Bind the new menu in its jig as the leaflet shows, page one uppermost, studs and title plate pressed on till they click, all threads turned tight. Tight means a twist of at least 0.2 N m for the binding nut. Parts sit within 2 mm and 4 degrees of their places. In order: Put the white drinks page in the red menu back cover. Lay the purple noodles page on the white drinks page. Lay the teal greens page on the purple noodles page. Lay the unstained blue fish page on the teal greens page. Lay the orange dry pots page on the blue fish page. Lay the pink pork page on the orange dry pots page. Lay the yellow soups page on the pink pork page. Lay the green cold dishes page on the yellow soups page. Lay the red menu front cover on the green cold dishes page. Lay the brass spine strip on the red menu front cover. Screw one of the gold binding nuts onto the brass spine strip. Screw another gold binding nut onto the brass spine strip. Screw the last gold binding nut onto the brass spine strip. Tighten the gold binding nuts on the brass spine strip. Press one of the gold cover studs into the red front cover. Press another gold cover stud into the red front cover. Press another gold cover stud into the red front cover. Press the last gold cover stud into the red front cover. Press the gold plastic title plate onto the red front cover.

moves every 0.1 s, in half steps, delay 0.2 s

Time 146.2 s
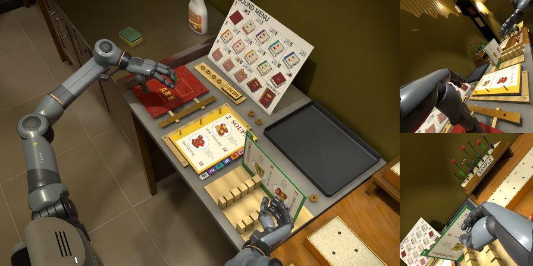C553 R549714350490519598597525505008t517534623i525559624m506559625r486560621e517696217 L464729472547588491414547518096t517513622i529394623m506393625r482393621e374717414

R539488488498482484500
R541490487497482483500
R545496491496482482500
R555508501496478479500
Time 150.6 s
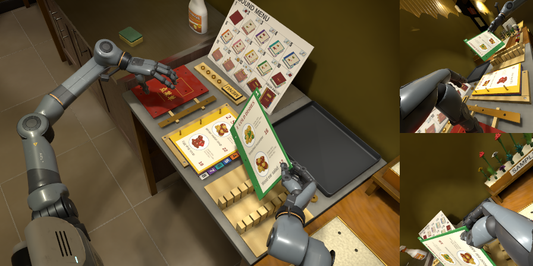C553 R556699369470516594594522526000t517540623i524554624m506552624r487551620e524696232 L465730472546588491414547518096t517513622i529394623m506393625r482393621e374717414

R468520519507512521500e468434530
R470520516506512520500e483466526
R463528523506516523500e504498524
R449534534512520531500
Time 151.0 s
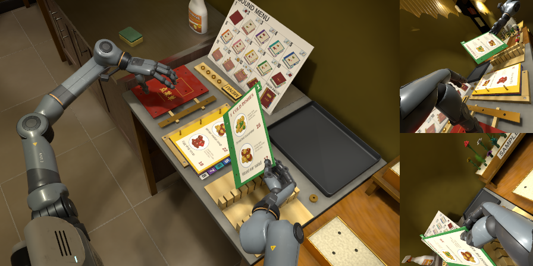C553 R547704374477505597591537519000t517540623i524554624m506552624r487551620e517680237 L464730472547588491414547518096t517513622i529394623m506393625r482393621e374717414

R438538540516524535500
R433538543517528537500
R433538543517528537500
R433540543516528535500e511516589
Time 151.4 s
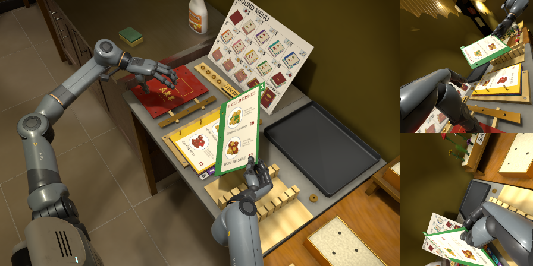C553 R537711381493493599583555510000t517540623i524553624m506552624r487551620e521683245 L465729472546588491414547518096t517513622i529394623m506393625r482393621e374717414

R431542542516530535500e501512599
R430540543516530535500e492516605
R431540544514530534500
R431538544514530534500
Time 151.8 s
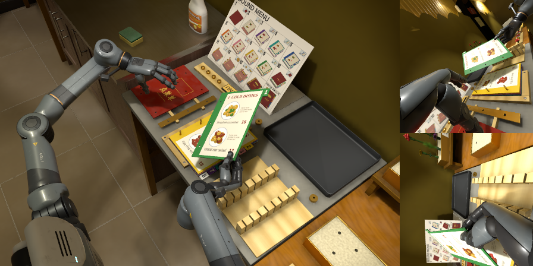C553 R523719390518483597567574501000t517540623i524553624m506552624r487551620e523687263 L465729472546588491414547518096t517513622i529394623m506393625r482393621e374717414

R430536543514532534500
R431538542512532534500
R435540540512530531500
R442544536510526527500
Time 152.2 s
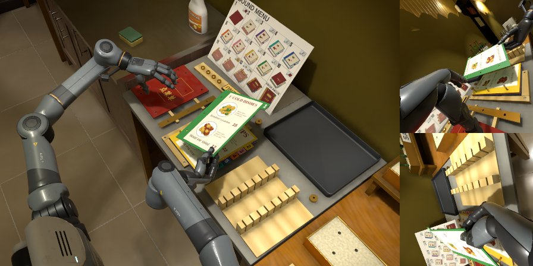C553 R508727399544481588546589496000t517540623i524553624m506552624r487551620e518692287 L465729472546588491414547518096t517513622i529394623m506393625r482393621e374717414

R461544526506518520500
R483540511
R499528501
hold
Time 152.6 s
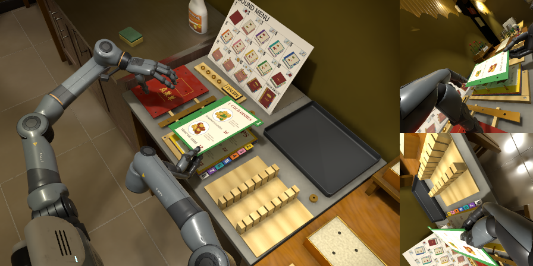C553 R499735405561486578529595494000t517539623i524553624m506552624r487551620e509699304 L464730472546588491414547517096t517513622i529394623m506393625r482393621e374717414

Rt507537478i498480489
hold
hold
hold
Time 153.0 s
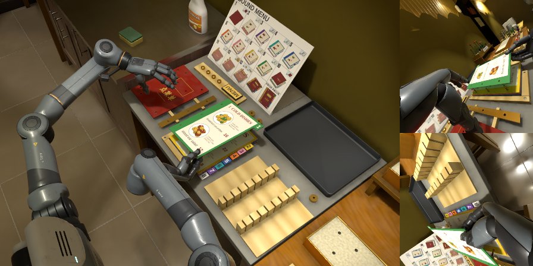C553 R499739406561487578528596494000t517539623i524553624m506552624r487551620e509701305 L464729472546588491414547518096t517513622i529394623m506393625r482393621e374717414

R500512497504498501500
R501526496506496503500
R504530496
R504526496504498501500
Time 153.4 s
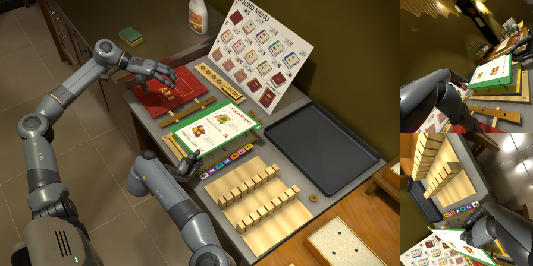C553 R499740406561486578528596495000t517539623i524553624m506552624r487551620e509702305 L464729472547588491414547518096t517513622i529394623m506393625r482393621e374717414

R501518496
R503508497
R501504501
hold
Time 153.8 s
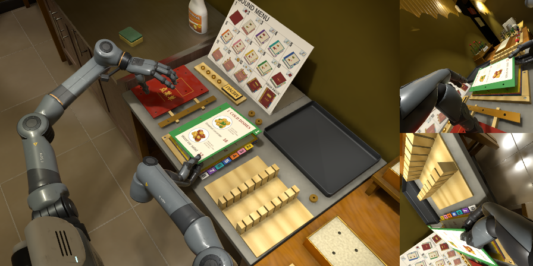C553 R499746405559485579527596498000t517539623i524553624m506552624r487551620e511704304 L465730472546588491414547518096t517513622i529394623m506393625r482393621e374717414

R497502500
R497504497
R499504499
R501502499
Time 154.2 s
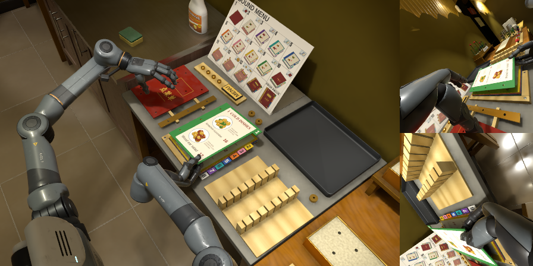C553 R499747405560485579527596498000t517539623i524553624m506552624r487551620e511705304 L464730472546588491414547518096t517513622i529394623m506393625r482393621e374717414

R503502500496502501500
R501502501492502503500
R499502501490502504500
R500502500489502506500
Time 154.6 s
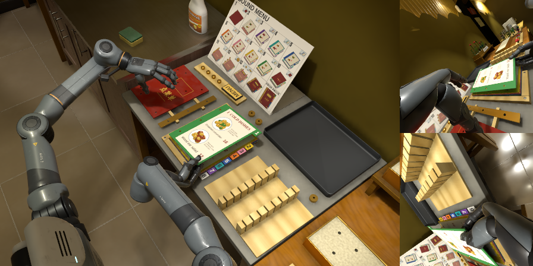C553 R499747405560488579526597495000t517539623i524553624m506552624r487551620e510705305 L464729472547588491414547518096t517513622i529394623m506393625r482393621e374717414

R500500500487502507500
R500500500486502506500
R500502503483504509500
R500502503482506510500
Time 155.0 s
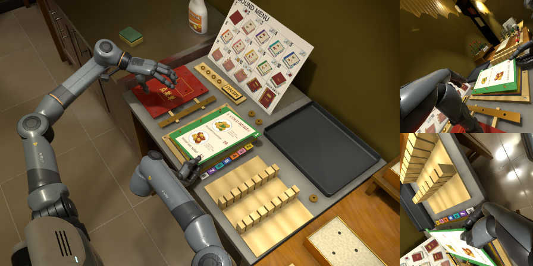C553 R499748405562498579521597486000t517540623i524553624m506552624r487551620e510705305 L464730472546588491414547518096t517513622i529394623m506393625r482393621e374717414

R500502500480506511500
R500502500480506511500
R500502500480506514500
R500502500482504513500t507536479i498477488r500498500
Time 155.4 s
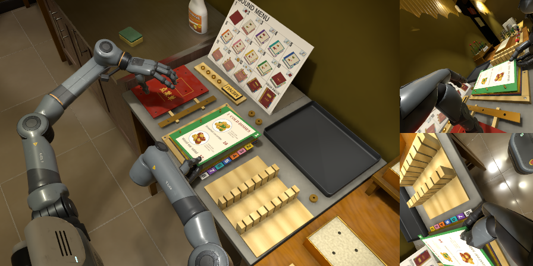C553 R499749405564512576514595473000t517541623i524554624m506552624r487551620e508706307 L464730472546588491414547518096t517513622i529394623m506393625r482393621e374717414

R500502500485504510500
R501500501489504506500
R500500500494502503500t507535480r500496499
R500500500
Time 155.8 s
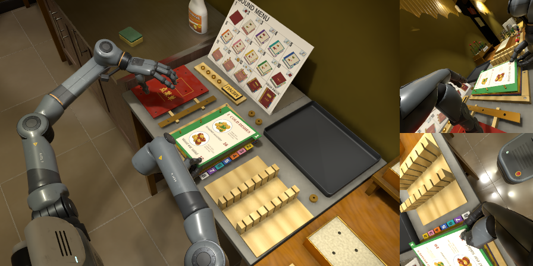C553 R499750405565529570504591459000t518541622i524555624m506553624r487551621e506707309 L464730472546588491414547518096t517513622i529394623m506393625r482393621e374717414

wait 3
Rt503519492i499487495m500494497r500498499
Rt499500500i500499500m500499500r500499500
Rt500499500i500501500m500501500r500501500
R500500497t500499500i500501500m500502500r500502500
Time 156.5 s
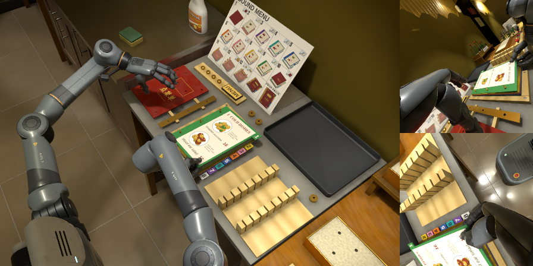C553 R499751405565531570503590458000t518541622i524555625m506553624r487551621e505707310 L464729472547588491414547518096t517513622i529394623m506393625r482393621e374717414

R494500486t500499499i500502499m500502499r500503500
R486498469t500498499i500502499m500503499r500503500
R477496455t500493500i501506499m500508500r499508499
R475490448i501506500r499508499
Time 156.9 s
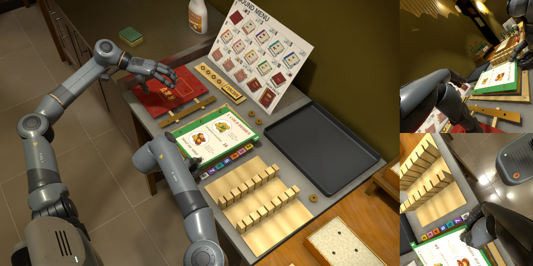C553 R499751405565530570503590458001t518539623i524558625m506555625r487552621e506707309 L464730472547588491414547518096t517513622i529394623m506393625r482393621e374717414

R475468448t499495501i501505500r499507500
R478444454i500500501
R487426470i500498500
R496418490
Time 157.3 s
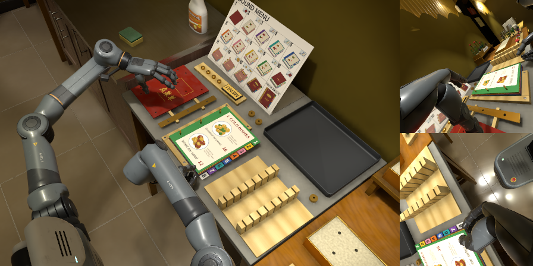C553 R494747394565530570503591458015t518532623i525565624m506562624r486561621e510704305 L464729472547588491414547518096t517513622i529394623m506393625r482393621e374717414

R500434500
R501454501
R500476500
hold
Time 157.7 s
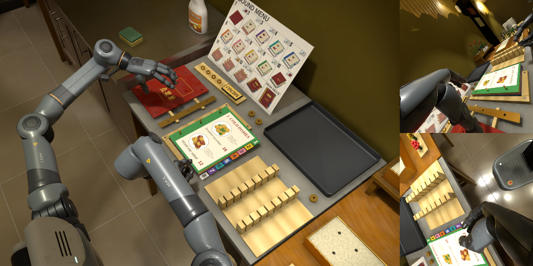C553 R492732390565531570503590457015t517531623i525563624m506563624r486562621e509697302 L464729472547588491414547518096t517513622i529394623m506393625r482393621e374717414

hold
hold
hold
B499500503
B496500510
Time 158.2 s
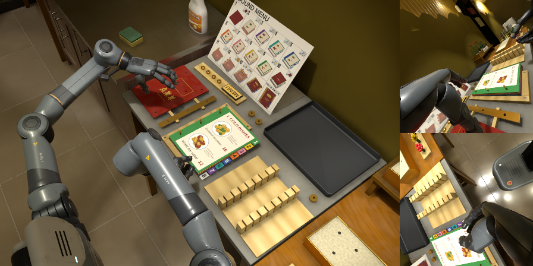C553 R492729390565531570503590457015t517531623i525563624m506563624r486562621e509696302 L464730472547588491414547518096t517513622i529394623m506393625r482393621e374717414

B492500521
R494498500 L494498500 B488500534
B484499545
L494498500 B480499555
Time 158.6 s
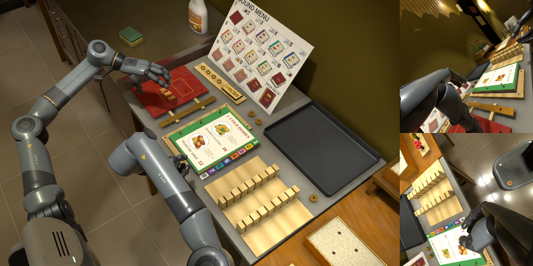C553 R487729392562531572504590458015t517531623i525563624m506563624r486562621e507696303 L456730472547588493413547514096t517513622i529394623m506393625r482393621e370717412

B477499561
R499498499 L497498497 B475498568
B473498574
B471498578
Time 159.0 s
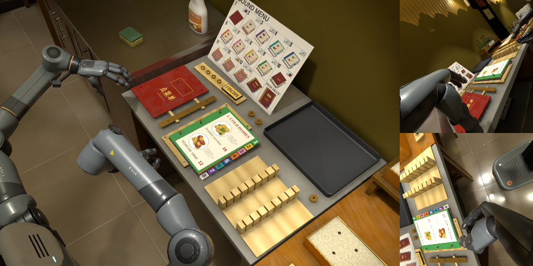C553 R462729397550531581511590459015t517531623i525563624m506563624r486562621e497696313 L418730472547588501412547500096t517513622i529394623m506393625r482393621e345717399

B470498579
R500498497500498500500 L500498497 B470497582
B470497581
B471497577
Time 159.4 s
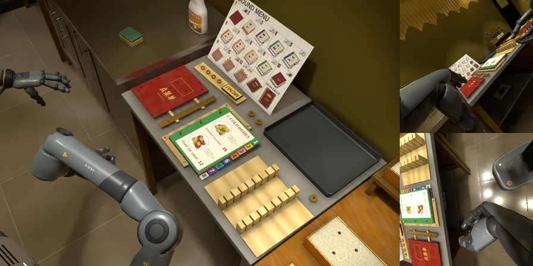C553 R425729398530531590521590463015t517531623i525563624m506563624r486562621e480696324 L365730460546588512414547480096t517513622i529394623m506393625r482393621e312717373

B473498570
B475498565
B477498558
B480498551
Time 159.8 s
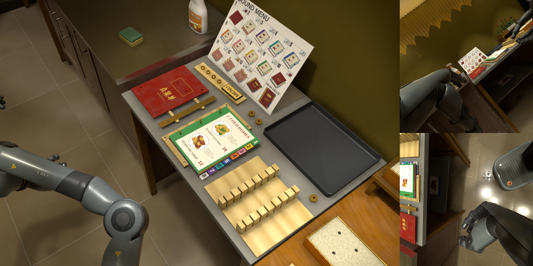C553 R393729392510531595528590468015t517531623i525563624m506563624r486562621e460696331 L322730440543588521420548463096t517513622i529394623m506393625r482393621e285717340

L501500501 B484499541
R504502501 L506500503 B488499531
B492499520
B496499510
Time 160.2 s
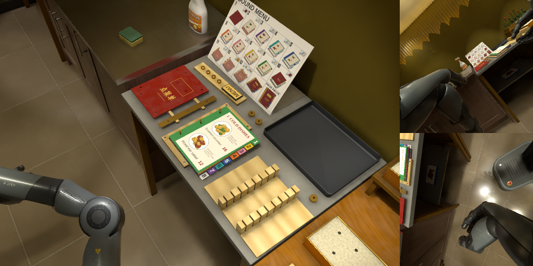C553 R370729382495530595533590473015t517531623i525563624m506563624r486562621e446696333 L292729418539588528427548450096t517513622i529394623m506393625r482393621e272717314

R503500503500502500500 L503500503 B503499505
B513499509
B525500519
B535500530
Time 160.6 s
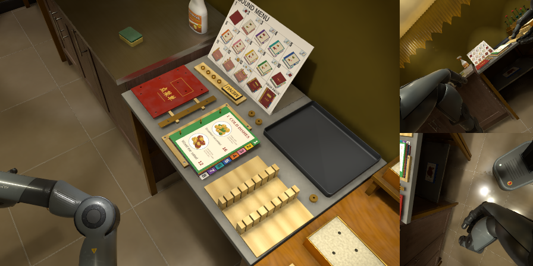C553 R366729379492530595534590474015t517531623i525563624m506563624r486562621e442696333 L286729413538588529429548448096t517513622i529394623m506393625r482393621e270717308

R497502503 L497502503 B545501538
B553502543
L499500501 B560503548
B564503549
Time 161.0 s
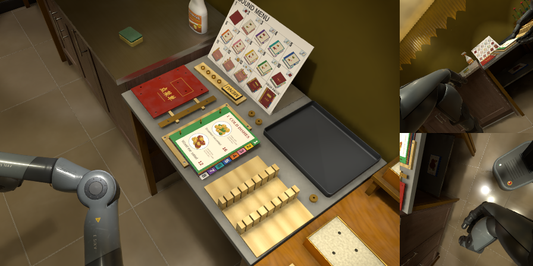C553 R359729394484530594536590477015t517531623i525563624m506563624r486562621e440696350 L277729422535588532434547442096t517513622i529394623m506393625r482393621e269717314

B566503549
L500502500 B566503549
B563503548
B559503544
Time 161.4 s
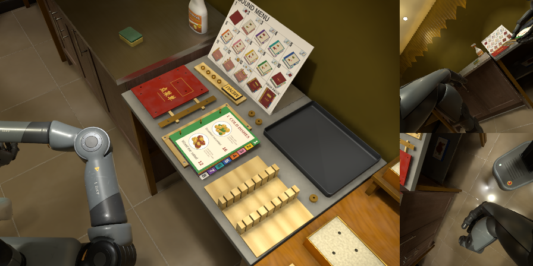C553 R344729417471531591539590482015t517531623i525563624m506563624r486562621e430696383 L259729432530588536442547433096t517513622i529394623m506393625r482393621e266717324

B553503539
B545502532
L501498499 B534502523
R503498497 L503496497500500500500 B523501515
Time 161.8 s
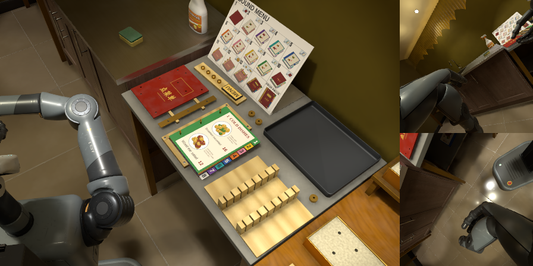C553 R327729434460531586541590487015t517531623i525563624m506563624r486562621e417696413 L241730439525588540451547426096t517513622i529394623m506393625r482393621e262717332

L503496497 B512501507
L503496497 B504501498
B500501489
B499501479
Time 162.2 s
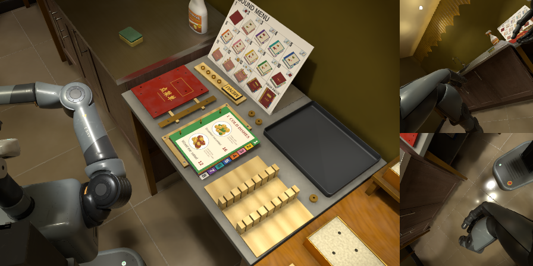C553 R322729440456531585541590489015t517531623i525563624m506563624r486562621e410696425 L235730441524588541455547424096t517513622i529394623m506393625r482393621e260717336

R503500503 L503500503 B500501469
B500501461
B500501453
L503498500 B500501445
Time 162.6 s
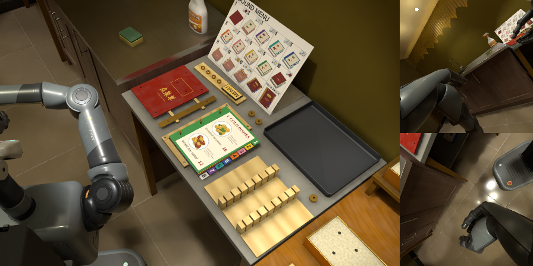C553 R329729444462530587540590486015t517531623i525563624m506563624r486562621e415696424 L243729451527588539450547428096t517513622i529394623m506393625r482393621e261717343

L503498500 B500501439
R503500500 B500501433
B500501427
L501500501 B500501423
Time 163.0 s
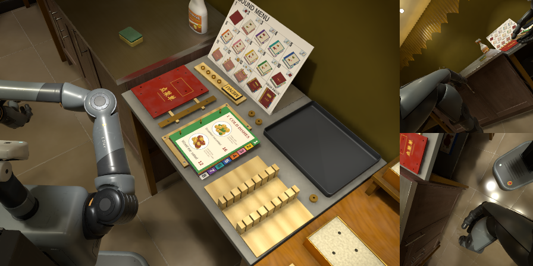C553 R349729453478531593537590479015t517531623i525563624m506563624r486562621e430696419 L266729474533588534438547437096t517513622i529394623m506393625r482393621e264717364

L503498500 B500501420
L503498500 B500501418
B500501418
B501501419
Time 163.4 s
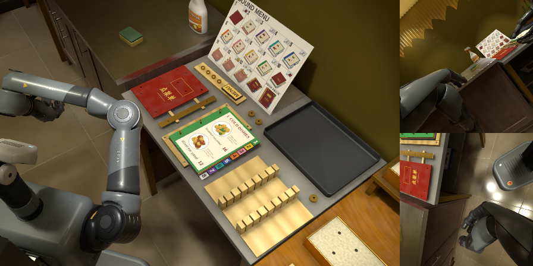C553 R374729458497531595532590472015t517531623i525563624m506563624r486562621e448696408 L297730496539588527427547451096t517513622i529394623m506393625r482393621e274717391

R501498499 B501501421
B501501423
B500501427
B500501433
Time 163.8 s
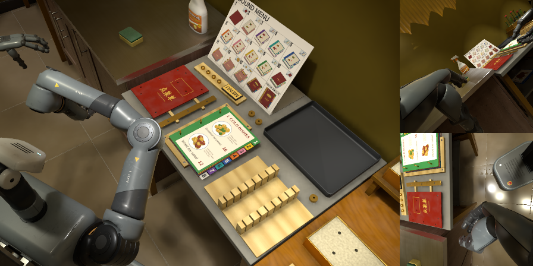C553 R409729458522531593524590464015t517531623i525563624m506563624r486562621e465696391 L345730515545588515416547473096t517513622i529394623m506393625r482393621e292717417

R499500499 B501501440
L497500500 B501501447
L497500500 B501501454
B501501462
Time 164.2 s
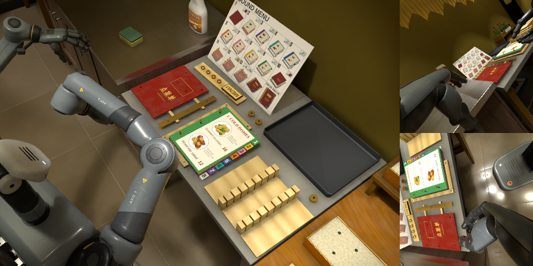C553 R433729451540530586516590461015t517531623i525563624m506563624r486562621e475696374 L381729520547588506412547490096t517513622i529394623m506393625r482393621e311717436

L499498499 B501501472
R497500500 L497500500 B500501482
L496500501 B500501492
R496498501 L494500500
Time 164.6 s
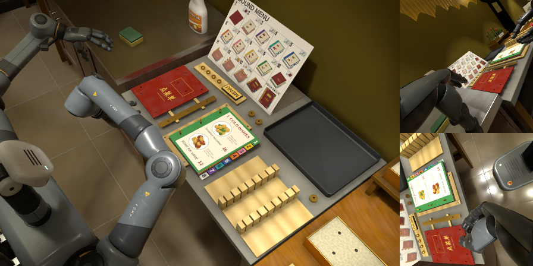C553 R446729446549531582512590459015t517531623i525563624m506563624r486562621e480696364 L401729520547588501412547499096t517513622i529394623m506393625r482393621e324717444

hold
R500500500
hold
hold
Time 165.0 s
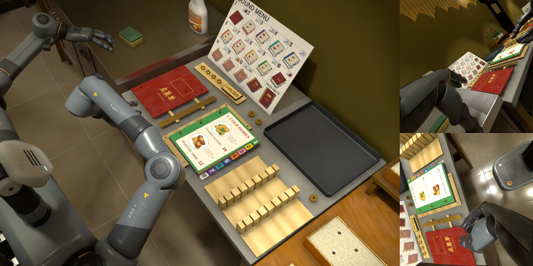C553 R446729446550531581512590459015t517531623i525563624m506563624r486562621e480696363 L402730520547588501412547500096t517513622i529394623m506393625r482393621e326717445

hold
B500500500
L504496501501500496500
L511488508504498490500
L521476515507494484500e503506503
L531464522510492476500e506508506
